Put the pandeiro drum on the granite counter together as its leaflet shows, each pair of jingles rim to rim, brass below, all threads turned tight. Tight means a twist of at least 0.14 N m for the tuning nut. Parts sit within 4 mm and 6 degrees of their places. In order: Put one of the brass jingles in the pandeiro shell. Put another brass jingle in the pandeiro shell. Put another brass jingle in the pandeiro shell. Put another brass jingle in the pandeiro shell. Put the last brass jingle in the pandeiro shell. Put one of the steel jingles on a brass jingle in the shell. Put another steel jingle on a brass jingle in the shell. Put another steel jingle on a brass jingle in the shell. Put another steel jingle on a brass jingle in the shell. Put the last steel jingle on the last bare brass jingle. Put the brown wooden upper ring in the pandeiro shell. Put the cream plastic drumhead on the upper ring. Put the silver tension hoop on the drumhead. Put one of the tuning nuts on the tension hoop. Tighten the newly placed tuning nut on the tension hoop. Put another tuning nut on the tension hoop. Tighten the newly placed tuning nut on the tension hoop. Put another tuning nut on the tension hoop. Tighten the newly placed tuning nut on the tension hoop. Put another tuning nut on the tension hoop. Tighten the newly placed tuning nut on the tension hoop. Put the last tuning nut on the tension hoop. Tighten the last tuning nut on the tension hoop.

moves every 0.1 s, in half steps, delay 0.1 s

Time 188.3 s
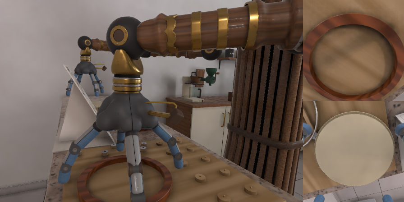C509 R402532520500600500436500424196t500390679i609500679m500609679r391500679e488461580 L487555343500600500528500404195t500625668i625500669m500376670r376500669e590475324

Lt500494503i489500505m500511505r511500505
Li492500503r508500503
Lt500502501i507500498m500492497r493500498
Lt500500501i505500499m500495498r495500499
Lt500499502i505500499m500495498r495500499
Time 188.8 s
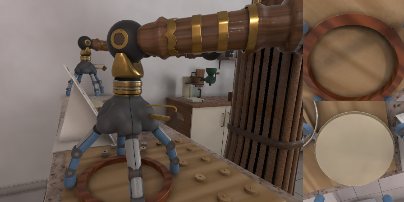C509 R402531520500600500436500424196t500390679i609500679m500609679r391500679e488461580 L487556343500600500528500404195t500621671i617500673m500383674r383500673e591475324

Lt500497502i501500500m500500501r499500500
Lt500495504i497500502m500502502r503500502
Lt500495504
Li496500503m500505503r504500503
Lt500497502i497500502m500505503r503500502
